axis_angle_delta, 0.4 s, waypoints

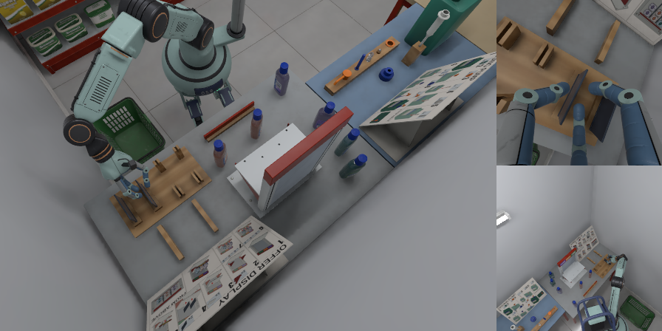R 492 -389 100, 56 20 -80, 29 -96 -4, 32, tips 0 -24 147, 21 12 146, -21 12 146. Base. Camera 854 -183 975, -31 15 -94, 41 91 1

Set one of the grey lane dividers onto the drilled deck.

position: 0.2 -0.2 -3.5; rotation: -0.64 0.77 0.01 1.7; gripper: 2.4; thumb: 0.0 0.5 0.0; index: -0.4 -0.2 0.0; middle: 0.4 -0.2 0.0
base: 0.0 0.0 0.0
